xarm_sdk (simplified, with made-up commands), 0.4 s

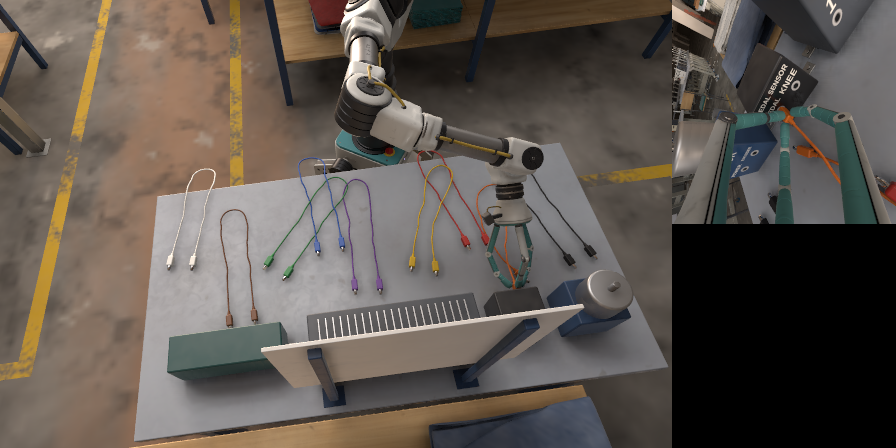R 655 -619 61, 46 -65 -60, -35 49 -80, 13, tips 0 -4 196, 13 10 199, -14 10 199. Base. Camera 506 -1121 1039, -27 40 -87, 88 47 -6
arm.set_servo_cartesian([655.2, -618.9, 60.9, -127.2, 0.0, -144.6])
arm.set_gripper_position(61)
arm.move_thumb(0.0, -4.4, 196.2)
arm.move_index(13.3, 9.9, 199.4)
arm.move_middle(-14.0, 9.8, 199.5)
base.move(0.0, 0.0, 0.0)

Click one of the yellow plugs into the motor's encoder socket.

arm.set_servo_cartesian([645.3, -608.0, 78.5, -127.2, 0.0, -144.5])
arm.set_gripper_position(138)
arm.move_thumb(0.0, -19.1, 198.3)
arm.move_index(18.5, 10.9, 199.1)
arm.move_middle(-19.0, 11.5, 199.2)
base.move(-0.1, 0.1, 0.0)
